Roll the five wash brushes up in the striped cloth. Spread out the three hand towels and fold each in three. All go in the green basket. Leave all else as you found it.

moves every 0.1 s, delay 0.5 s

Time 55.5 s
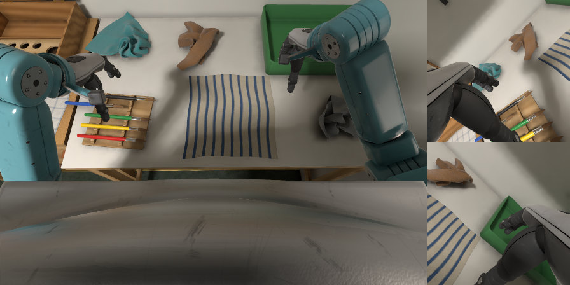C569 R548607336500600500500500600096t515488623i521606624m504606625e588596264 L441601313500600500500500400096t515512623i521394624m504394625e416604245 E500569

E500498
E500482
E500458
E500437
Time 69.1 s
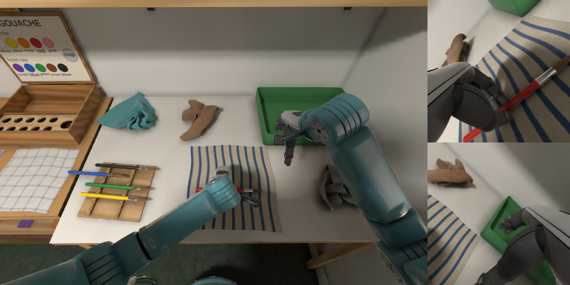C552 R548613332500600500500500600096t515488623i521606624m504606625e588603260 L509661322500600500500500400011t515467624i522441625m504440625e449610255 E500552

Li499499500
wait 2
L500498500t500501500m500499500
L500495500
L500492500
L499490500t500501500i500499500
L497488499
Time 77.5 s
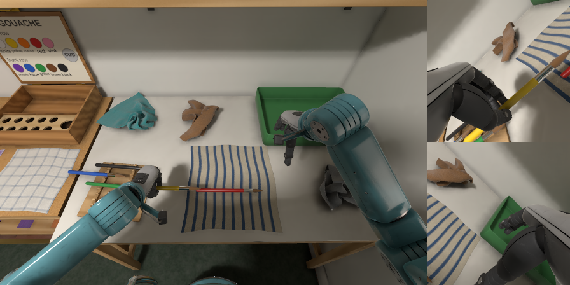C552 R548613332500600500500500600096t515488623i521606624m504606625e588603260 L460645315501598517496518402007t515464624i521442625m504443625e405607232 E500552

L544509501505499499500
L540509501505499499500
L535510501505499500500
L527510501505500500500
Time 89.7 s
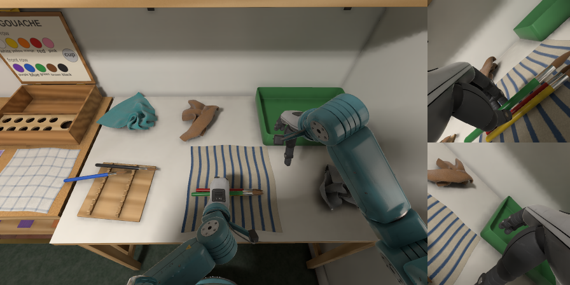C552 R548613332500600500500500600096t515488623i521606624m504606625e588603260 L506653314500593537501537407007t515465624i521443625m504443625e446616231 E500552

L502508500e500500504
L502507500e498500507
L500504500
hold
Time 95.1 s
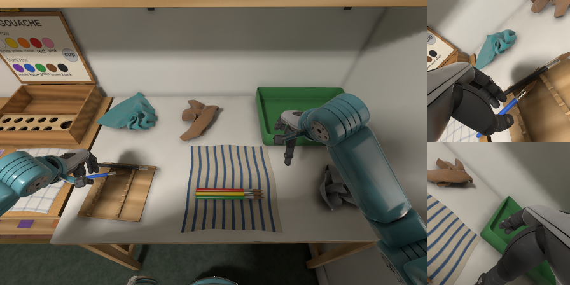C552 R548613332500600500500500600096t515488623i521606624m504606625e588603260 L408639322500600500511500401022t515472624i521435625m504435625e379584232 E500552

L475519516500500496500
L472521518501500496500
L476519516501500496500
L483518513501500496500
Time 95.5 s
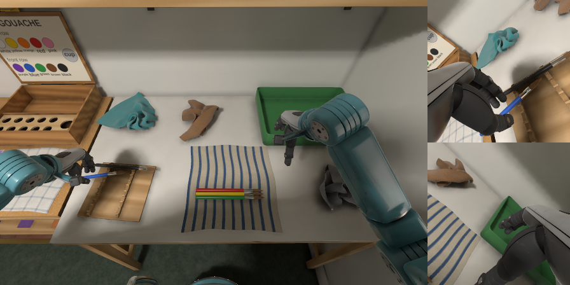C552 R548613332500600500500500600096t515488623i521606624m504606625e588603260 L407638322500600500511500401022t515472624i521435625m504435625e378582232 E500552

L488517510501500496500
L494517506
L498516504
L500514502
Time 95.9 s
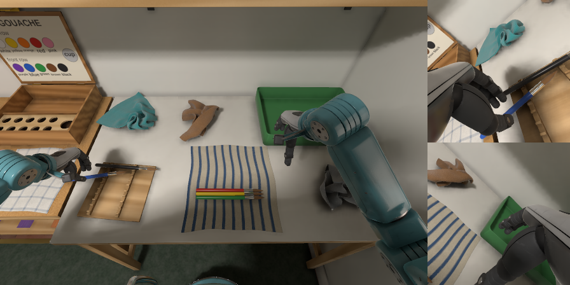C552 R548613332500600500500500600096t515488623i521606624m504606625e588603260 L398646328505600500511500401022t515472624i521435625m504435625e379583234 E500552

L500512501
L500509501500500500500
L500507501
L500506500
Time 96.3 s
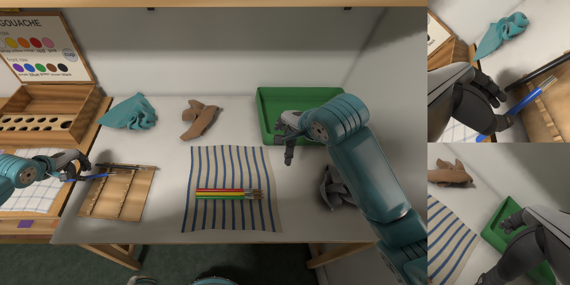C552 R548613332500600500500500600096t515488623i521606624m504606625e588603260 L394653332510600501510500401022t515472624i521435625m504435625e381585238 E500552

L500505499
hold
L500501500
hold
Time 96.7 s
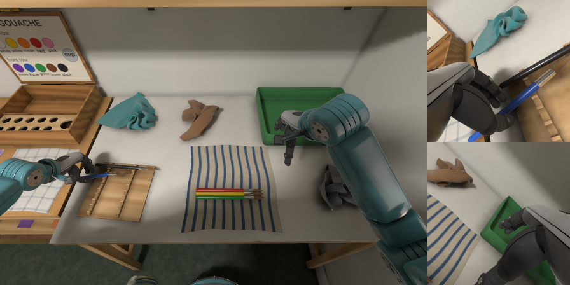C552 R548613332500600500500500600096t515488623i521606624m504606625e588603260 L394658333510600501510500401022t515472624i521435625m504435625e383588239 E500552

hold
Lt500498500i500503500m500503500
Lt500496500i500505500m500505500
Li500505500m500505500
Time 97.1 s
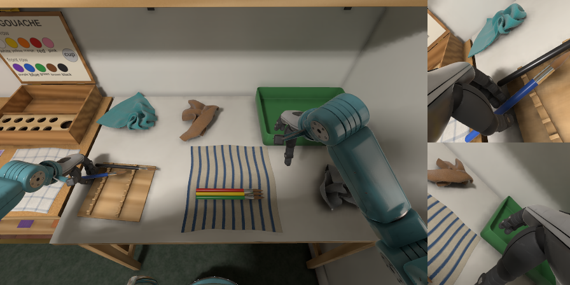C552 R548613332500600500500500600096t515488623i521606624m504606625e588603260 L394659333510600501510500401022t515472624i521435625m504435625e384588240 E500552

Lt500496501i500506500m500505500
Li500506500m500505500
Lt500496500i500506500m500505500
Lt500499500i500501500m500506500
Lt501495499i500503499m500501499
Lt501489497i500507497m500502498
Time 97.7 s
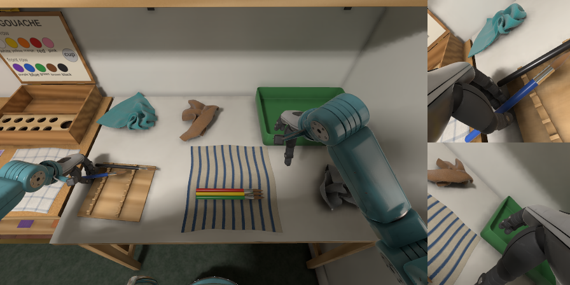C552 R548613332500600500500500600096t515488623i521606624m504606625e588603260 L394659333510600501510500401015t515469624i521439626m504439625e384589240 E500552

Lt501483494i499510496m501503497
Lt501482494i499511496m501505498
Li499511496
Lm500506498
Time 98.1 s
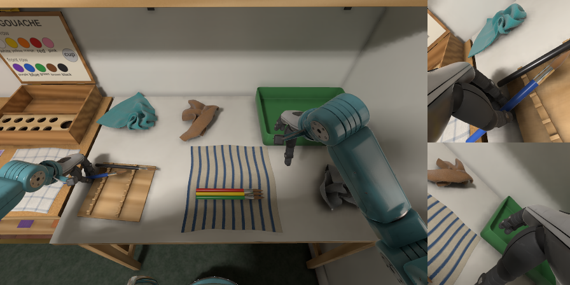C552 R548613332500600500500500600096t515488623i521606624m504606625e588603260 L394659333510600501510500401009t515468625i521444626m504444626e384589240 E500552

Lm500506497
hold
hold
L500497500
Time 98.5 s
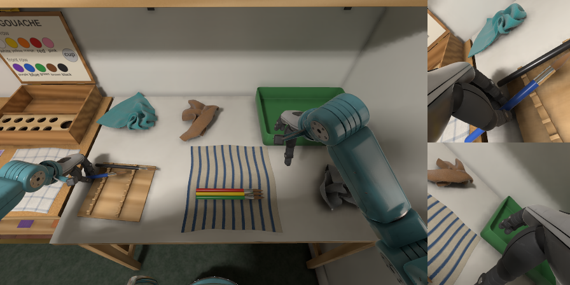C552 R548613332500600500500500600096t515488623i521606624m504606625e588603260 L394659333510600501510500401007t515466624i521444626m504443625e384589240 E500552

L500493500
L500490500
L500489500
L501487499500500501500
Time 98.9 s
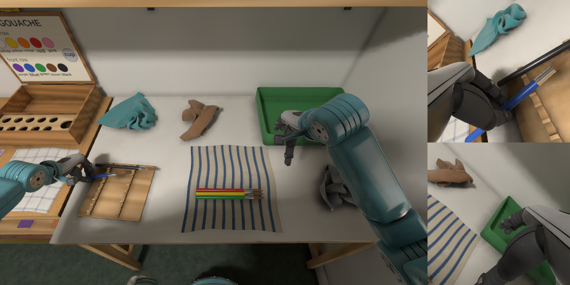C552 R548613332500600500500500600096t515488623i521606624m504606625e588603260 L394659333510600501510500401007t515466625i521444626m504444625e384589240 E500552

L503485498500501502500
L504483497
L506482496500501502500
L508485495499501502500
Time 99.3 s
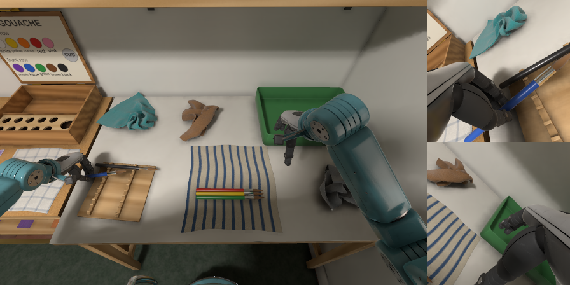C552 R548613332500600500500500600096t515488623i521606624m504606625e588603260 L394657333510600501510500401007t515466625i521444626m504444625e383588239 E500552

L510489495499501502500
L513493496
L518495496500501501500
L525497495500501501500t503483494
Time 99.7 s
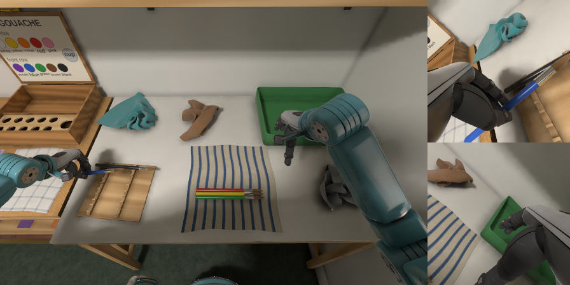C552 R548613332500600500500500600096t515488623i521606624m504606625e588603260 L395651332508600501510500400007t515466625i521444626m504444625e381585238 E500552

L532498494500502501500
L539499494
L545499495500501501500
L549498495500501501500
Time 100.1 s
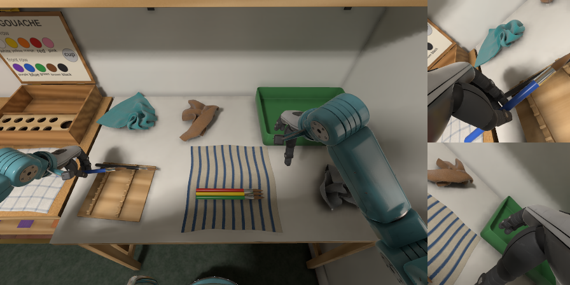C552 R548613332500600500500500600096t515488623i521606624m504606625e588603260 L399645330505600500508500400007t515466625i521444626m504444625e379584236 E500552

L551498495
L553498495500501501500
L554499495500502501500
L553499495500502501500
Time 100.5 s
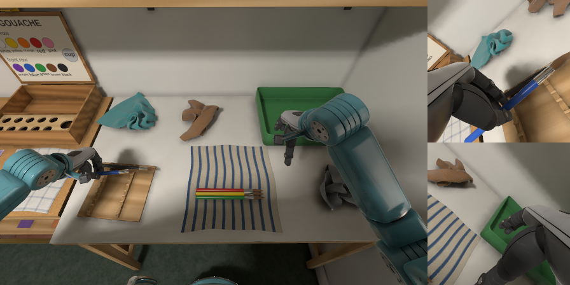C552 R548613332500600500500500600096t515488623i521606624m504606625e588603260 L412645327504600500506500400006t515466624i521444626m504444625e383588236 E500552

L551499495e531516514
L548499496500501501500
L545500496
L543501496499501500500
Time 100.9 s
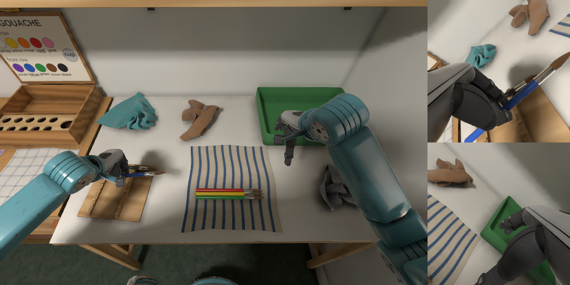C552 R548613332500600500500500600096t515488623i521606624m504606625e588603260 L434644325502600500505500400006t515466624i521444626m504444625e393598240 E500552

L542502497
L543503497500501500500
L544504496
L544505497
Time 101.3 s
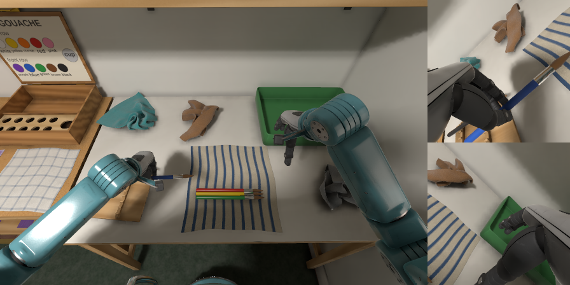C552 R548613332500600500500500600096t515488623i521606624m504606625e588603260 L455643323500600500503500400006t515466624i521444626m504444625e407606245 E500552

L543506497e532503508
L541506497500501500500
L538506498
L534507498
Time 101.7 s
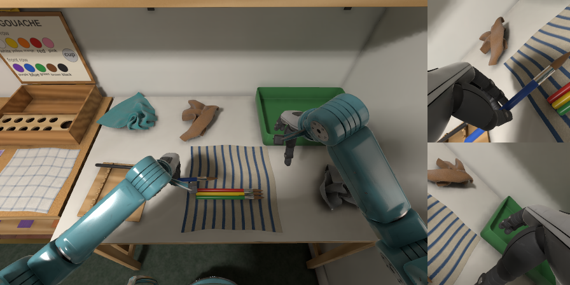C552 R548613332500600500500500600096t515488623i521606624m504606625e588603260 L474644322500600499502499400006t515466624i521444626m504444625e421610249 E500552

L529508498
L522508499
L516507499
L511507499501501500500
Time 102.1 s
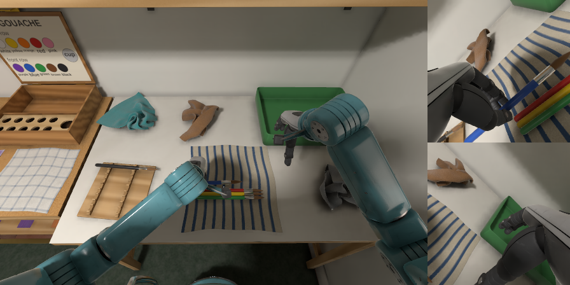C552 R548613332500600500500500600096t515488623i521606624m504606625e588603260 L492647320500600500502500400006t515466624i521444626m504444625e435612252 E500552

L507507500
L504508500
L503508500
L503509500
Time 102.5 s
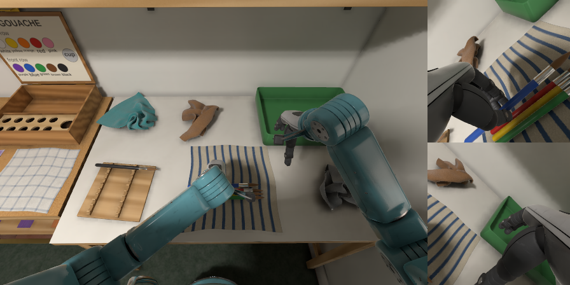C552 R548613332500600500500500600096t515488623i521606624m504606625e588603260 L505650320500600499501499400006t515466624i521444626m504444625e445611253 E500552

L502508500
L501505500
hold
hold
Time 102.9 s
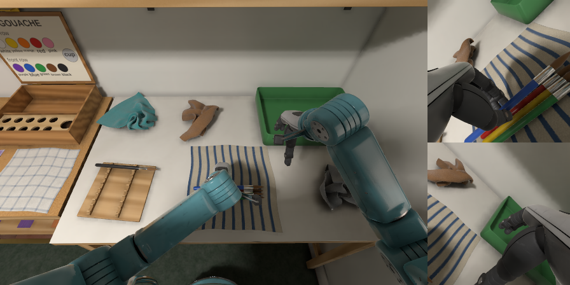C552 R548613332500600500500500600096t515488623i521606624m504606625e588603260 L508653320500600500500500400006t515466624i521444626m504444625e448611253 E500552

hold
L500501500
L500503500
L500504500
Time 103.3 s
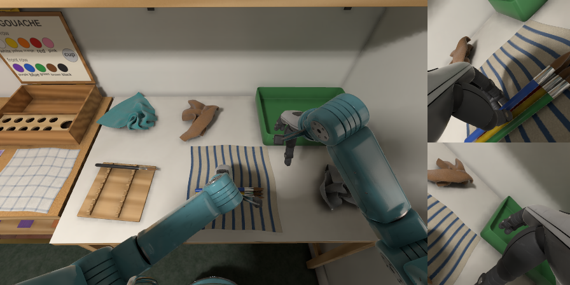C552 R548613332500600500500500600096t515488623i521606624m504606625e588603260 L509656320500600500500500400006t515466624i521444626m504444625e449611253 E500552

L500503500t501484495i499512496
L500503500
L500503500
L500502500
hold
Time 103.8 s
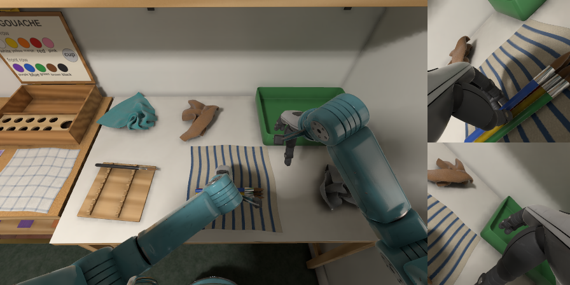C552 R548613332500600500500500600096t515488623i521606624m504606625e588603260 L509657320500600500500500400006t515466624i521444626m504444625e449611252 E500552

hold
Lt501491498i500506498m500503499
Lt501500500i500501500m500501500
Lt500501500i500499500m500499500
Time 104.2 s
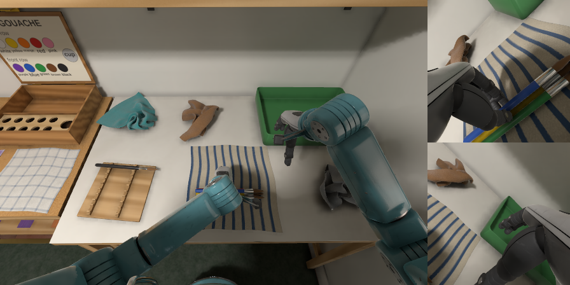C552 R548613332500600500500500600096t515488623i521606624m504606625e588603260 L509658320500600500500500400007t515466625i521445626m504444625e449611252 E500552

Lt500501500i500498500m500498500
Lt500502500i500498500m500497500
Lt500503500i500497500m500497500
Lt500504499i500494499m500496499
